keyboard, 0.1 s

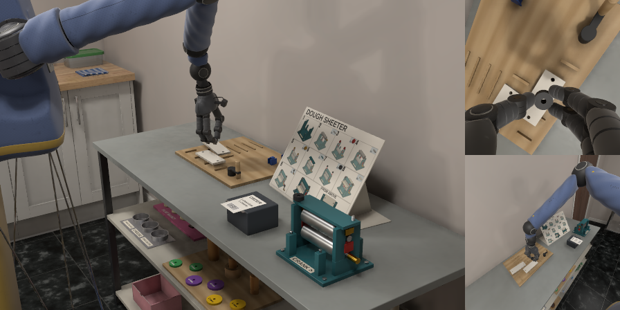R -91 693 2111, 14 98 12, -52 18 -83, 19, tips 0 -22 176, 15 19 178, -15 20 178. Base. Camera 812, -1 34 94, 100 3 0

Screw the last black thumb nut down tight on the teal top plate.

> d9 r5 s21 i1 l1 x15
